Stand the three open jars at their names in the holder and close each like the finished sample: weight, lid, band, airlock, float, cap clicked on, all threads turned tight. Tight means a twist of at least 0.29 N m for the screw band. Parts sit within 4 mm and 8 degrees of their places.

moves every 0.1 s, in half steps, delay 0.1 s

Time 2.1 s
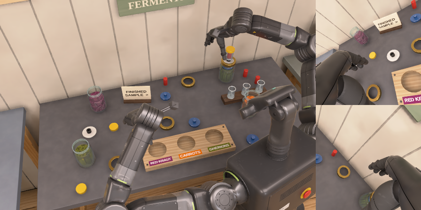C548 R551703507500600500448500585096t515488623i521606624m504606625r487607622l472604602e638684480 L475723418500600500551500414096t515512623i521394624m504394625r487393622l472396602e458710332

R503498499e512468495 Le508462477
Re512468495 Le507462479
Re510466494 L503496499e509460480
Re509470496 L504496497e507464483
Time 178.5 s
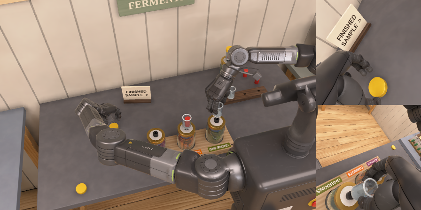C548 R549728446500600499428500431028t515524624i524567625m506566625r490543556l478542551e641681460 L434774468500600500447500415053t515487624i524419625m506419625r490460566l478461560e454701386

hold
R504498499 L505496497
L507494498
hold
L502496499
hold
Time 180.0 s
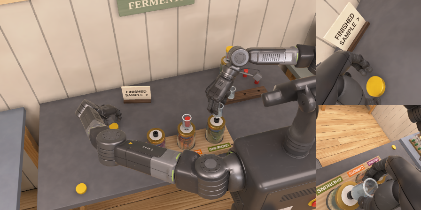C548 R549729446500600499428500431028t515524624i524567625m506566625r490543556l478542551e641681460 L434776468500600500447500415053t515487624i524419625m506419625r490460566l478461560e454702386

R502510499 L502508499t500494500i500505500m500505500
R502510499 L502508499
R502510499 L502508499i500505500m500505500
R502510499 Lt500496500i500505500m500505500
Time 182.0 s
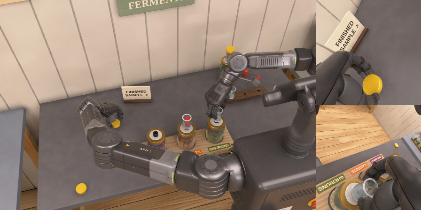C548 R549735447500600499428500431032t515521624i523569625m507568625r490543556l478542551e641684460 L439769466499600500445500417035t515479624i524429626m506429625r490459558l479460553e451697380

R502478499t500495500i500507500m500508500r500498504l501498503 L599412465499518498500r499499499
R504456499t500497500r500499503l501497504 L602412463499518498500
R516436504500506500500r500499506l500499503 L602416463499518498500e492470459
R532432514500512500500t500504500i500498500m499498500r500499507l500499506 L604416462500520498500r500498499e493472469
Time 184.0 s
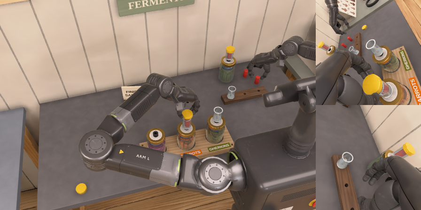C548 R605747513500600499415501553031t515524624i524570626m506569625r490540566l479539560e680686448 L518724439501600500413500452035t515479624i524429626m506429625r490457556l478458551e448679368

R499550623502550499500
R493550612502544499500
R490546592504536499500
R490542576504530501500
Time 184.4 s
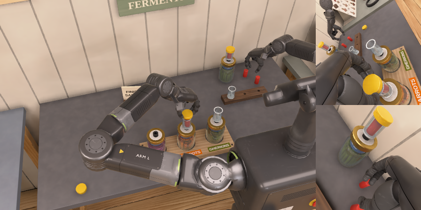C548 R606757537500600498438501578031t515524624i524570626m506569625r490540566l479539560e664691456 L518724439501600500413500452035t516479624i524429626m506429625r490457556l478458551e448679368

R490536551504522501500
R490530531502514499500
R493518513
R497506503502502500500 L502498499
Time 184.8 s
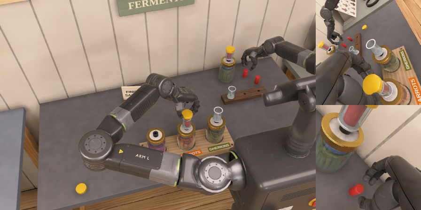C548 R605765548500600499451500587031t515524624i524570626m506569625r490540566l479539560e650698459 L518724439501600500413500452035t516479624i524429626m506429625r490457556l478458551e448679368

hold
hold
R499498498500500500500
hold
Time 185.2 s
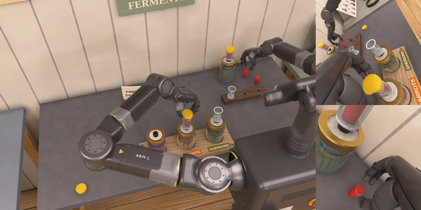C548 R604766549500600500452500588031t515524624i524570626m506569625r490540566l479539560e648699459 L518724439501600500413500452035t516479624i524429626m506429625r490457556l478458551e448679368

hold
hold
hold
L500498498
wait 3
R499498498
R499502498
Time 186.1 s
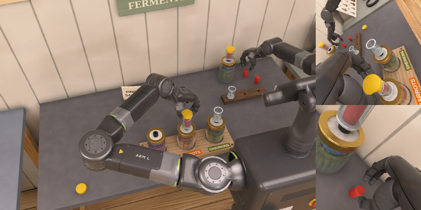C548 R604766549500600500452500588031t515524624i524570626m506569625r490540566l479539560e648699459 L517724439501600500413500452035t516479624i524429626m506429625r490457556l478458551e448679368

R497504497500500498500
R499506498
R500506498
R502508499
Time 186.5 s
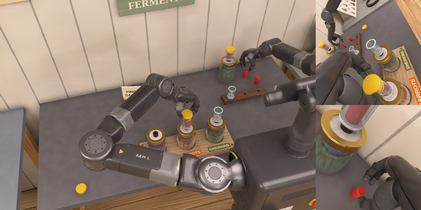C548 R603767549500600500452500588031t515524624i524570626m506569625r490540566l479539560e647699459 L517724439501600500413500452035t516479624i524429626m506429625r490457556l478458551e448679368

R502508499
R502508499
R502508499 L500500498
R500508498 L500504498500500502500
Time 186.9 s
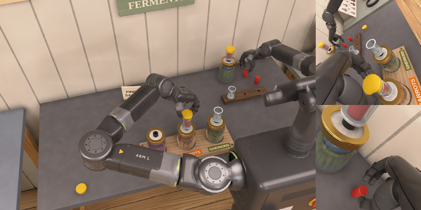C548 R603769549501600500452500588031t515524624i524570626m506569625r490540566l479539560e646701459 L517724439501600500413500452035t516479624i524429626m506429625r490457556l478458551e448679368

R500508498t500505500i500494499m500496500 L502508499
R500508498 L503510497
R502506499t500505500i500494500m500496500 L502510499
Rt500504500i500496500m500496500 L500510498
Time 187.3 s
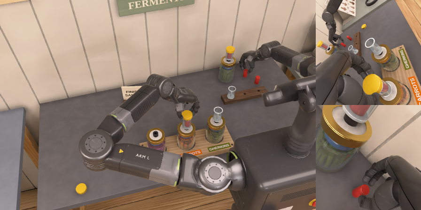C548 R603771549501600500452500588024t515527624i524565625m506567625r490540566l479539560e646702459 L517726439500600499413500452035t516479624i524429626m506429625r490457556l478458551e448679368

Rt500504500i500496500m500496500 L500508498
Rt500504500i500495500m500496500 L500508498
Rt500499500i499500500m500496500 L500508498
Ri500501500m500495500 L502510499
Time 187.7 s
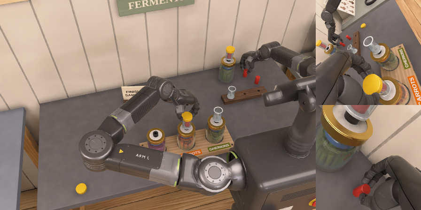C548 R603771549501600500452500588017t515530625i524562626m506562625r490540566l479539560e645703459 L517728439500600499413500452035t516479624i524429626m506429625r490457556l478458551e448680368

R501498496t500506498i499496499m500499499 L502508499
Rt501516496i499492498m500497498r500500498l500501498
Rt501516496r500500497l501500497
Rt502515496i499492498m500495498l501500497
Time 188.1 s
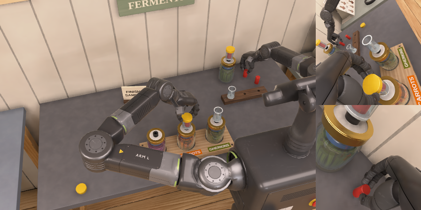C548 R603771549500600500452500588015t515531624i524561626m506561625r490540566l479539559e646702459 L517729439500600499413500452035t516479624i524429625m506429625r490457556l478458551e448681368

Rt502515495i499491497m500493497r500500497l501500497
Rt502515495r500500497 Lt502474493i498513497m500512496
Rt502516495l500500498 L500506498t503462486i497520494m499518493r500500501
Ri498491497r500500497l500500498 L500512498t504458483i497522493m499520492
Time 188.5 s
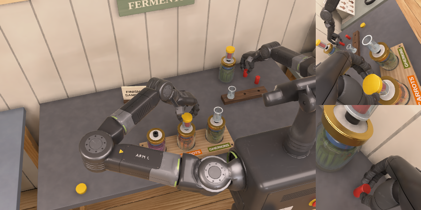C548 R603771549501600500452500588014t515532624i524560626m506561625r490540562l479539555e646702459 L517729439500600500413500451035t516479624i524429625m506429625r490457556l478458551e448681368

L501514496t504457482i497523493m499521492
Rr500501497l500501498 L500516498r500500499
L500518498
L500520498
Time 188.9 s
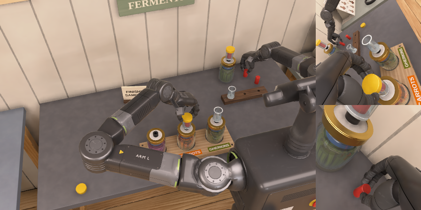C548 R603771549501600500452500588013t515532624i524560626m506561625r490540559l479539553e645703459 L518730439500600500413500451034t515478624i524429625m505430625r490457557l478458551e448681368

Rt503516495r500501498l500501499
hold
hold
Rr500502499l500501499 L499514498500518502500
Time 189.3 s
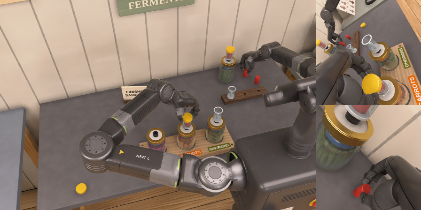C548 R603771549500600500452500588013t515532624i524560626m506561625r490541557l478541552e645703459 L518730439500600500413500451034t515478624i524429625m505430625r490457556l478458551e448681368

L499508498500554502500
L500506498498588501500
L500504498498604500500
L502502499498590500500
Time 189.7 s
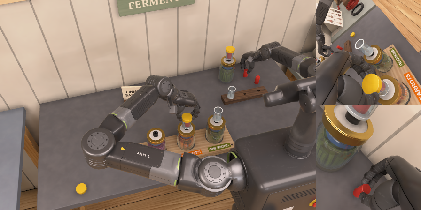C548 R603771549500600500452500588013t515532624i524560626m506561625r490543556l478542551e645703459 L517730439499600500402500478034t515478624i524429625m505430625r490457556l478458551e449682373

L501502496498552500500
L501504496500520500500
L501504496
hold
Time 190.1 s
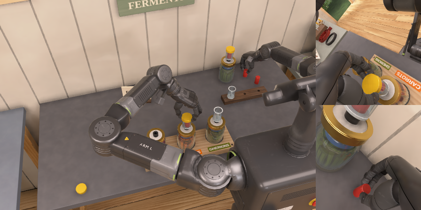C548 R603771549500600500452500588013t515532624i524560626m506561625r490543556l478542551e646702459 L518730439500600500402500519034t515478624i524429625m505430625r490457556l478458551e452683383

R500496498 Lt503465488i497519495m500517494
R499480496500498500500 L500502498t501486497i499507499m500507498
R498460489500492500500 L500500498t500501500i500499500m500499500
R496442472500484500500e544454498 Lt500501500i500499500
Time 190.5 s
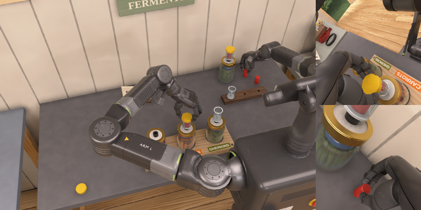C548 R603770549501600500452500588013t515532624i524560626m506561625r490543556l478542551e646702459 L518730439500600500402500519035t515478624i524429626m505429625r490457556l478458551e452683383

R493436451500476500500 Lt500501500i500498500m500498500
R490436430500470502500i498490496 Lt500501500i500498500m500498500
R489440417500464502500t503519494i498489496m499492497 Lt500505500i500495500m500495500r500500501l500500501
R488448413498462501500t503521493i498488496m499491496 Lt500509500i500492500m501491500r500502504
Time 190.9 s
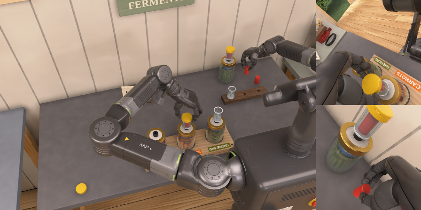C548 R602759541501600501440500580013t515532624i524560626m506561625r490543556l478542551e657693458 L517730439500600500402500519040t515481624i524426626m505426625r490457556l478458551e452683383

R487452412498460500500 Lt500506500i499495500m501493500r500501503l501502505
R485458412498462500500e548480479 Lm501497500r500502506l500501503
R485460412500462500500e547480477 L500494498t500499500r500501505l501503504
R485460410498462501500e540482479 L502478499r500500504l501502503
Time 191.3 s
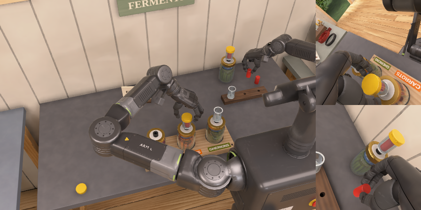C548 R600750525501600501422500562013t515533624i525560626m506560625r490543556l478542551e670687453 L518730439500600500402500519054t515488624i524420626m506419625r490459560l478460555e452683383

R486460408498462501500 L506456501t500497500i500502500m500502500r500500504l501501504e507476506
R486462414498466500500 L527444515500496500500t500497500i500501500m500501500
R490468423498472500500 L552446531500494500500t501490499i500505499m500504499r500501500l500499500
R492474442498480500500 L576464550500492500500t500499500i500501500m500501500r500500501l500499501
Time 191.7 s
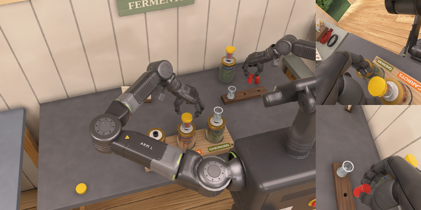C548 R597744509500600501410500544013t515533624i525560626m506560625r490543556l478542551e678685449 L518725439500600500402500519051t515486624i524421626m506420625r490459565l479462558e453680384

R494482457500486502500i497487495 L592484562500490500500t500493499i500505499m500504499r500500499l500499500
R497490477 L598500563500488500500t499503500i500499500m500501500r500500501l500500501e558480582
R500494490 L598506563500488500500
R499496496498500500500 L588506554502490500500m500499501
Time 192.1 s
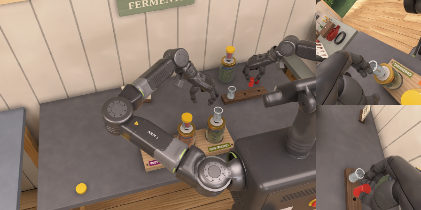C548 R596740499500600501405500532013t515532624i524560625m506560625r490543556l478542551e681684447 L535720451500600499401500512041t515480624i524425625m506424624r490460565l479461559e462676399

R499498496 L573508547502492500500
L555504534
L537504524502496499500
L520502511
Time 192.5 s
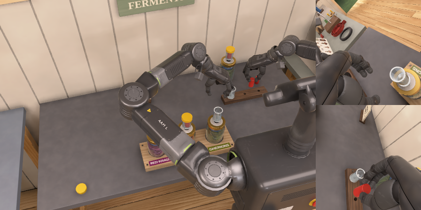C548 R596739499500600500405500532013t515532624i524560625m506560625r490543556l478542551e681683447 L550721461499600499400499507046t515483624i524422625m506422625r490460566l479461559e473675411

L507500504e509494506
L500498498500500500500
hold
hold
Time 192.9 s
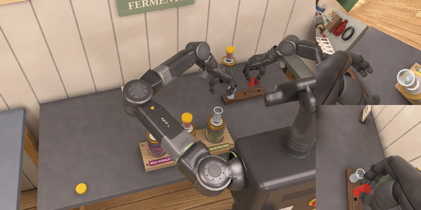C548 R596739498500600500405500532013t515532624i524560625m506560625r490543556l478542551e681683447 L553722463500600500400500506046t515483624i524422625m506422625r490460566l479461559e475674413

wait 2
R497498497 L496498499
hold
L497498497
hold
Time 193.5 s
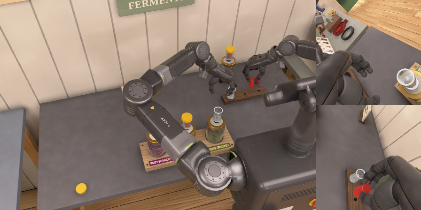C548 R595739498500600500405500532013t515532624i524560625m506560625r490543556l478542551e681683447 L553721463500600499400500506046t515483624i524422625m506422625r490460566l479461559e475674413

hold
Rm500493497
B503502500
B512510500
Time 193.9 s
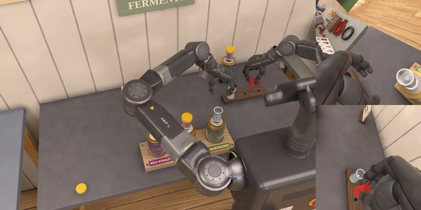C548 R595739498500600500405500532013t515532624i524560625m506560625r490543556l478542551e681683447 L553721463500600499400500506046t515483624i524422625m506422625r490460566l479461559e475674412

B524520500
B534528500
B537530500
B533527500
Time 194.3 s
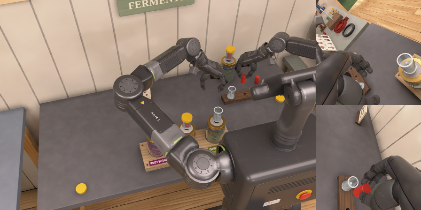C548 R584739506500600500405500532013t515532624i524560625m506560625r490543556l478542551e671683454 L542721470500600500400500506046t515483624i524422625m506422625r490460566l479461559e466674419

B521517500
B509507500
hold
hold
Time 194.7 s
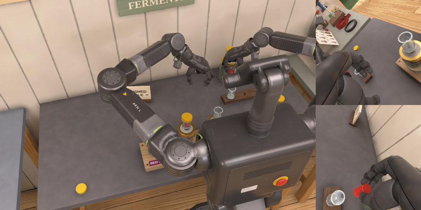C548 R575739513501600499405501532013t515532624i524560625m506560625r490543556l478542551e662683461 L533722478500600499400500506046t515483624i524422625m506422625r490460566l479461559e456674427

hold
hold
R490502506
hold
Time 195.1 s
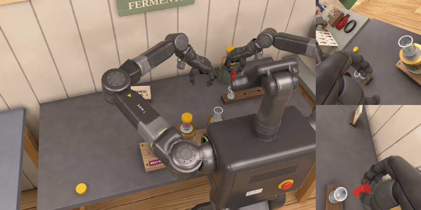C548 R577739513500600500405500532013t515532624i524560625m506560625r490543556l478542551e662683461 L534722477500600499400500506046t515483624i524422625m506422625r490460566l479461559e457674427

hold
hold
hold
L498498500
